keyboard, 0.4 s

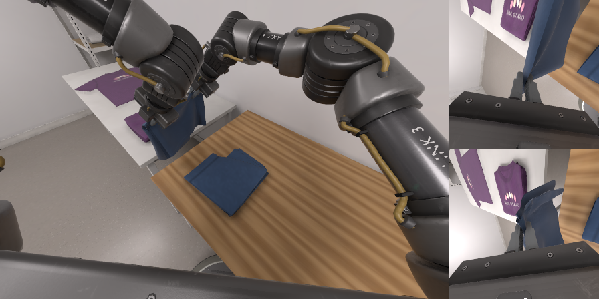R -128 294 563, -54 75 39, 64 67 -39, 7. L -235 295 392, -55 74 38, 64 67 -38, 8. Base. Head 5 48. Camera 736, 0 74 67, 100 0 0

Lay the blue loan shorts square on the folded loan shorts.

R> x3 B -40 3 -7.9
